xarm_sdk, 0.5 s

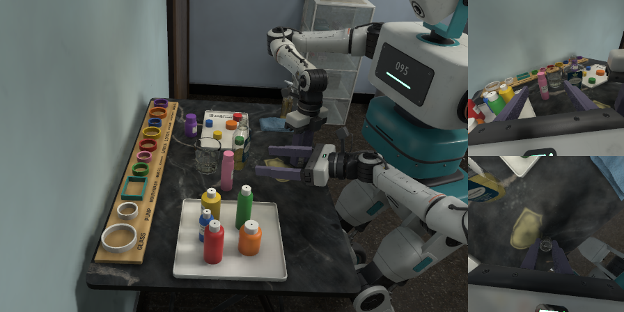R 330 -103 30, 0 0 -100, -93 -36 0, 31. L 487 6 122, 75 -62 -25, -64 -77 -1, 93. Base. Camera 848 784 710, -27 -78 -56, -96 28 7
right.set_servo_cartesian([330.3, -103.1, 30.4, -179.9, 0.2, -68.9])
right.set_gripper_position(204)
left.set_servo_cartesian([486.9, 5.7, 121.6, -178.8, -75.8, -40.7])
left.set_gripper_position(617)
base.move(0.0, 0.0, 0.0)

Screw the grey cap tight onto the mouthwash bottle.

right.set_servo_cartesian([372.7, -120.6, 96.1, -179.8, 0.2, -40.4])
right.set_gripper_position(123)
left.set_servo_cartesian([487.0, 6.0, 121.3, -178.8, -75.8, -40.7])
base.move(-0.2, 0.0, 0.0)
